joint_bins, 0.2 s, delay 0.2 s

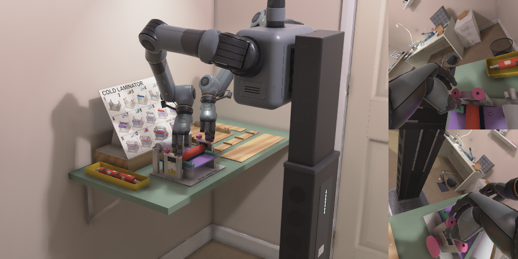R joints 85 61 -128 103 -28 37 61, 386 -122 127, 1 1 -100, -51 86 0, 32, tips 17 22 123, 26 71 124, 6 71 124, -13 40 66. L joints 98 24 -126 87 -65 76 7, 389 89 128, 0 1 -100, 52 -85 -1, 32, tips 17 -22 123, 26 -71 124, 6 -71 124, -13 -40 66. Torso joints 760. Base. Camera -740 1518 799, 56 -77 -31, -80 -59 0

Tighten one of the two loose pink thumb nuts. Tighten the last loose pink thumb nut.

138 99 126 111 106 163 88 86 128 128 128 128 128 128 128 128 128 128 128 128 117 150 131 130 156 110 171 86 128 128 128 128 128 128 128 128 128 128 128 128 128 128 128 128
